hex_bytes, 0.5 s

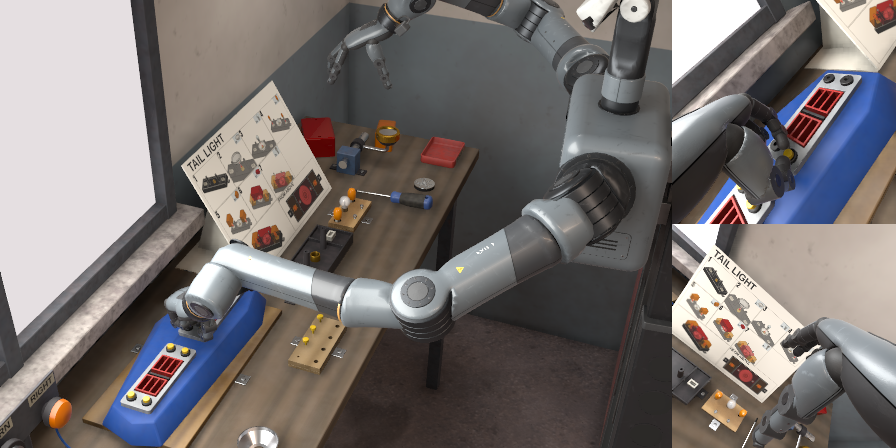R 54 822 1749, 0 100 0, -96 0 28, 96, tips 17 -13 122, 29 106 123, 6 107 125, -18 107 121. L -249 1117 1292, 2 99 13, 66 9 -75, 1, tips 16 -33 107, 25 -56 109, 6 -45 64, -14 -43 57. Base. Camera 1181, 0 56 83, 100 -1 0

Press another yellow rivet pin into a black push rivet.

800800800800800800000800800800800800800800800800800800800886843738800800800E9280D8287FB8027B07FF80080F85F7FF81F859800800800
